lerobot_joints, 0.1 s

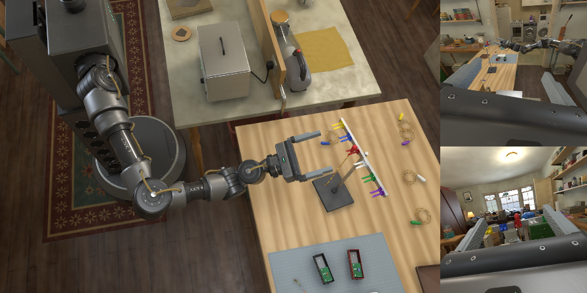R joints 42 78 -57 90 37 -9 -104, 651 -625 377, 93 -8 35, -9 -100 2, 102. L joints 80 49 -33 117 -47 30 -93, 454 121 540, 3 -99 -11, -96 0 -28, 110. Torso joints 719. Base. Camera 290 -953 1263, 9 42 -90, 97 -25 -2
{"right_j1.pos": 42.5, "right_j2.pos": 77.9, "right_j3.pos": -57.2, "right_j4.pos": 90.0, "right_j5.pos": 36.7, "right_j6.pos": -9.1, "right_j7.pos": -104.4, "right_grip.pos": 92, "left_j1.pos": 80.2, "left_j2.pos": 48.6, "left_j3.pos": -32.6, "left_j4.pos": 117.5, "left_j5.pos": -47.5, "left_j6.pos": 29.9, "left_j7.pos": -93.1, "left_grip.pos": 100, "t1.pos": 718.9, "forward.pos": 0.0, "left.pos": 0.0, "turn_left.pos": 0.0}

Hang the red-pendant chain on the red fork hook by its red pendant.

{"right_j1.pos": 42.4, "right_j2.pos": 77.6, "right_j3.pos": -57.2, "right_j4.pos": 89.6, "right_j5.pos": 37.2, "right_j6.pos": -8.5, "right_j7.pos": -104.7, "right_grip.pos": 100, "left_j1.pos": 80.2, "left_j2.pos": 48.6, "left_j3.pos": -32.5, "left_j4.pos": 117.6, "left_j5.pos": -47.5, "left_j6.pos": 29.9, "left_j7.pos": -93.1, "left_grip.pos": 100, "t1.pos": 718.9, "forward.pos": -0.1, "left.pos": 0.0, "turn_left.pos": 0.0}
